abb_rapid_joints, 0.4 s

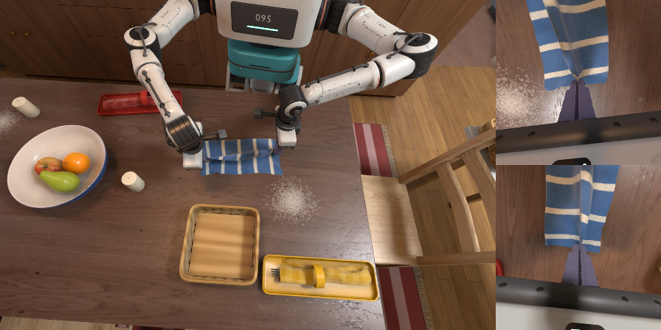R joints 94 15 -96 57 102 -99 -61, 534 -127 51, -22 -5 -97, 95 23 -22, 2. L joints 108 31 -111 103 103 -75 -9, 443 123 42, 0 0 -100, -97 -23 0, 2. Torso joints 231. Base. Camera 854 82 754, -42 -7 -90, -19 98 2
T_ROB_R: MoveAbsJ [93.8,14.9,-96.0,57.3,102.2,-98.9,-61.0], vmax, fine, tool0;
T_ROB_R: g_MoveTo 1.8;
T_ROB_L: MoveAbsJ [107.7,31.3,-111.3,103.1,102.6,-75.1,-9.0], vmax, fine, tool0;
T_ROB_L: g_MoveTo 2.3;
Set_torso [231.1];
Set_base [0.0,0.0,0.0];

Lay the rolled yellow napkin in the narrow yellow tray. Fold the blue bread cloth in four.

T_ROB_R: MoveAbsJ [91.7,11.0,-96.6,49.8,101.4,-99.4,-64.6], vmax, fine, tool0;
T_ROB_R: g_MoveTo 0.0;
T_ROB_L: MoveAbsJ [106.7,31.0,-111.6,102.2,101.8,-74.6,-9.6], vmax, fine, tool0;
T_ROB_L: g_MoveTo 0.0;
Set_base [-0.1,0.0,0.0];
